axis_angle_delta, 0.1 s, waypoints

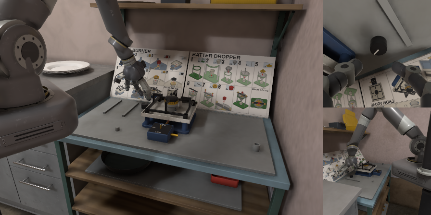R 605 254 866, 39 -5 -92, 13 99 0, 48, tips 0 -36 176, 30 123 158, 0 35 178, -30 119 162. Base. Camera -9 -561 1231, 61 68 -39, 75 -66 2

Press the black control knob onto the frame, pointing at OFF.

position: -0.1 0.1 -0.4; rotation: 0.49 -0.17 -0.85 1.2; gripper: 4.8; thumb: 0.0 0.0 0.0; index: 0.0 0.1 -0.1; middle: 0.0 -0.1 0.0; ring: 0.0 0.5 -0.5
base: 0.0 0.0 0.0
